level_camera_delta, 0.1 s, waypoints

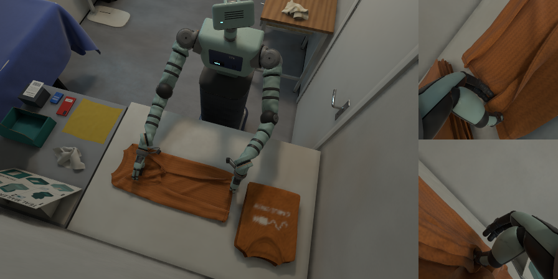R -370 1275 369, -17 81 -56, -25 -58 -77, 31, tips 13 18 104, 18 61 105, 4 61 105. L 142 1283 329, 7 98 21, 30 -22 93, 31, tips 13 -17 105, 18 -61 105, 3 -61 105. Base. Camera 1315, 1 91 42, 100 -1 0

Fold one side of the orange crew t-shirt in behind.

R501483502501500500501t500499500i500501500m500500500 L500488498500500500501t500501500i500499500m500500500 B500500500
